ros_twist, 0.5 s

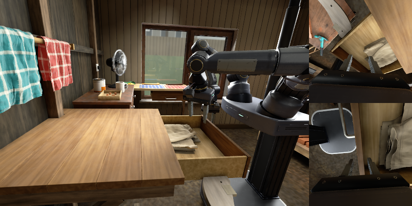R 277 -111 758, 0 0 -100, 100 -1 0, 43. L 513 230 940, -19 -20 -96, 72 -70 0, 51. Base. Camera 761 783 1156, -10 -95 -28, -99 10 4

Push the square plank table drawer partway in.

right_twist: {linear: {x: 0.003, y: 0.000, z: -0.009}, angular: {x: 0.00, y: 0.00, z: 0.00}}
right_gripper: {position: 0.043}
left_twist: {linear: {x: 0.004, y: -0.001, z: 0.003}, angular: {x: 0.02, y: -0.04, z: -0.05}}
left_gripper: {position: 0.051}
cmd_vel: {linear: {x: 0.000, y: 0.000}, angular: {z: 0.000}}
